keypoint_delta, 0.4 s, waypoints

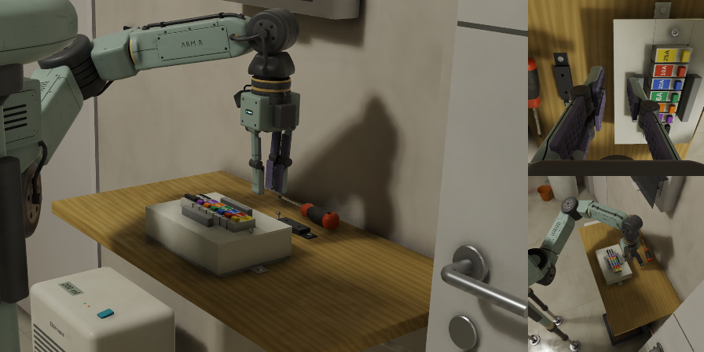R 19 427 1381, 0 100 -1, -79 -1 -61, 24. Base. Camera 543, 1 29 96, 100 -3 0

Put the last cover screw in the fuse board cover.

R510502569498495531541502500 B500500500
